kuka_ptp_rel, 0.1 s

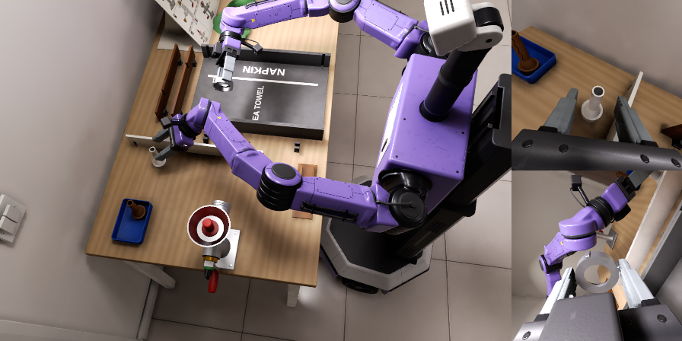R joints 100 24 66 52 38 -88 -7, 622 -23 190, -17 97 -17, 46 -8 -89, 64. L joints 106 14 57 62 -99 -76 -65, 763 197 94, 70 42 -58, 52 -86 0, 55. Torso joints 620. Base. Camera 237 639 1156, 19 -39 -90, -95 -32 -6

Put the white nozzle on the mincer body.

R: GRIP(37.8)
L: PTP_REL {A1 -0.77, A2 -0.41, A3 -0.08, A4 -1.50, A5 -0.32, A6 0.94, A7 -0.79}
